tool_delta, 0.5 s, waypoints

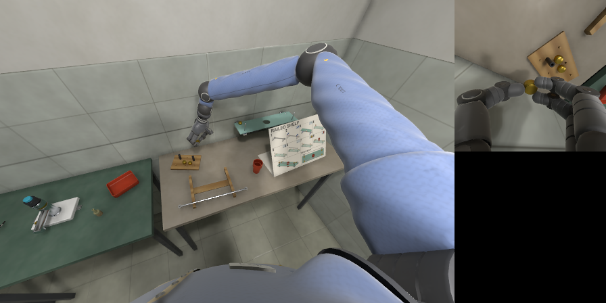R -189 668 697, -29 96 4, -62 -16 -77, 14, tips 0 -21 159, 15 16 161, -15 15 160. Base. Camera 788, 0 74 68, 100 0 0

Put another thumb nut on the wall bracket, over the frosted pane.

R553365374482456506486t500505498i500495498m500496499 B500500500
